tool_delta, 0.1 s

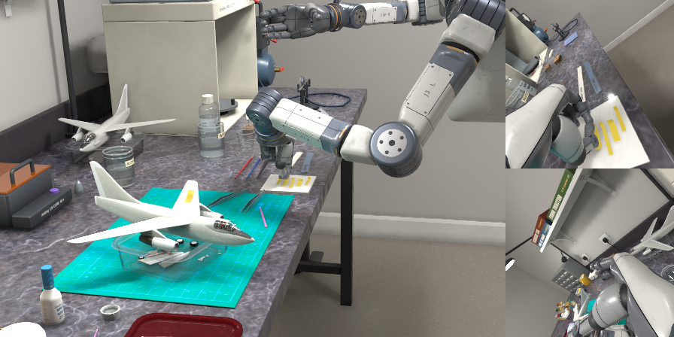R 76 178 1556, -25 -2 -97, -97 0 25, 96, tips 15 -12 123, 21 106 124, 4 106 125, -13 107 122, -28 104 102. L 51 494 1410, 3 99 11, -17 11 -98, 0, tips 18 -39 106, 20 -51 108, 7 -45 64, -10 -42 57, -22 -41 52. Camera 505, -1 32 95, 100 4 0

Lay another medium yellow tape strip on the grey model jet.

R500500500 L500502497515501500500t500497499i501505497m500500499r500500499l500500500
